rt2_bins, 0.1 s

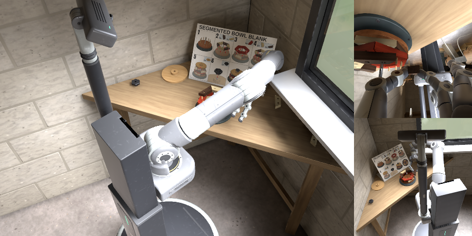R 504 92 123, -76 16 -63, -29 -95 10, 20, tips 0 -23 175, 30 95 177, 0 20 177, -30 94 176. Base. Camera -348 -732 1355, 37 55 -75, 79 -61 -6

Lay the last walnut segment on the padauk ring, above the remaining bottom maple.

0 125 131 128 130 129 114 246 128 128 128 128 128 128 128 128 128 128 128 128 128 128 128
